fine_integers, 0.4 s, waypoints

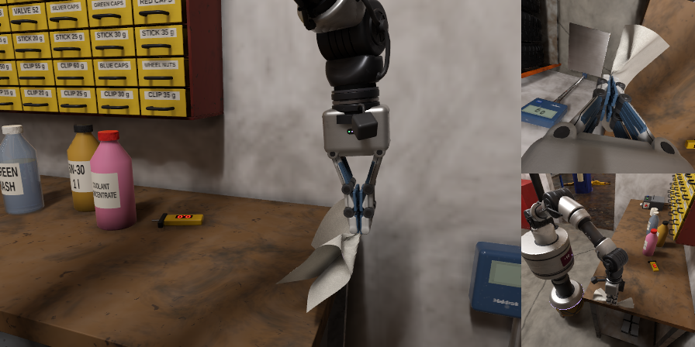R 588 -291 145, 0 -10 -99, 0 99 -10, 2. Camera 35 -339 345, 91 34 -24, 35 -94 0
58760,-29099,14456,58,-31353,1600,158

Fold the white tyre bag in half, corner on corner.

58834,-37027,8894,43,-31188,3955,0
